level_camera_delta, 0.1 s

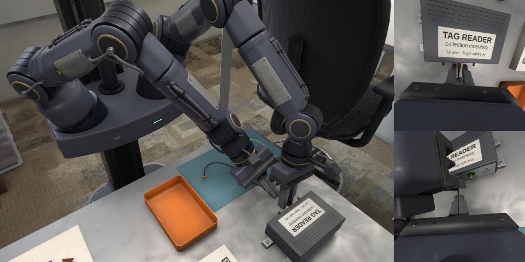R 192 621 453, 61 73 -33, -75 39 -52, 1. L 215 618 423, -5 97 -24, -81 -18 -56, 14. Base. Camera 662, -1 66 75, 100 2 0

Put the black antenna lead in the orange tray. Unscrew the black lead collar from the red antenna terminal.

R500500500500500500499 L500499500507500489486 B500500500
